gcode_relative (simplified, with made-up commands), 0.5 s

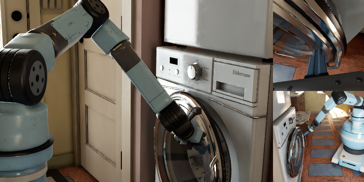R 622 -554 644, 45 -57 -69, -68 -72 15, 0. Camera -813 -269 1179, 98 -3 -21, -3 -100 1

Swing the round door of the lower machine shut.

G91 G1 X9.1 Y-27.3 Z-0.3 A0.0 B0.0 C0.0 S0.1
